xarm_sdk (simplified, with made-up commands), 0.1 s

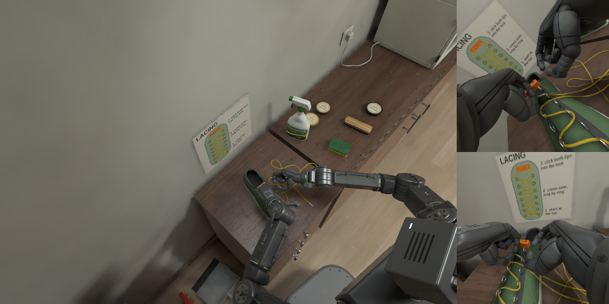R 553 -36 131, 13 79 -59, 99 -6 13, 5, tips 15 27 91, 15 52 92, 5 37 62, -8 34 55, -18 33 50. L 560 12 109, 31 -4 -95, -93 21 -31, 0, tips 15 -32 91, 16 -44 92, 6 -38 54, -8 -36 49, -18 -34 44. Base. Camera 193 322 1295, 46 -22 -86, -59 -80 -10
right.set_servo_cartesian([553.0, -35.9, 130.7, 167.7, -52.5, 96.1])
right.set_gripper_position(53)
right.move_thumb(14.6, 26.9, 90.6)
right.move_index(15.2, 52.3, 92.0)
right.move_middle(5.4, 36.8, 61.9)
right.move_ring(-8.2, 34.0, 55.4)
right.move_little(-18.1, 32.6, 49.9)
left.set_servo_cartesian([559.7, 12.5, 108.7, -161.8, 1.5, -102.1])
left.set_gripper_position(0)
left.move_thumb(14.7, -32.3, 90.6)
left.move_index(16.0, -43.8, 92.2)
left.move_middle(5.8, -37.5, 54.4)
left.move_ring(-8.4, -35.7, 48.6)
left.move_little(-18.4, -34.2, 43.8)
base.move(0.0, 0.0, 0.0)

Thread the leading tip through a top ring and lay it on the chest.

right.set_servo_cartesian([555.9, -32.8, 138.4, 159.1, -48.0, 100.7])
right.set_gripper_position(52)
right.move_thumb(14.2, 26.5, 90.6)
right.move_index(15.4, 52.3, 92.1)
right.move_middle(5.4, 36.9, 61.6)
right.move_ring(-8.2, 33.3, 54.8)
right.move_little(-17.9, 32.6, 50.0)
left.set_servo_cartesian([562.5, 18.0, 115.2, -161.7, 1.5, -102.2])
left.move_thumb(14.9, -36.1, 88.9)
left.move_index(16.8, -40.8, 90.2)
left.move_middle(5.8, -36.6, 56.1)
left.move_ring(-8.4, -34.7, 49.6)
left.move_little(-17.4, -34.2, 44.8)
base.move(0.0, 0.1, 0.0)
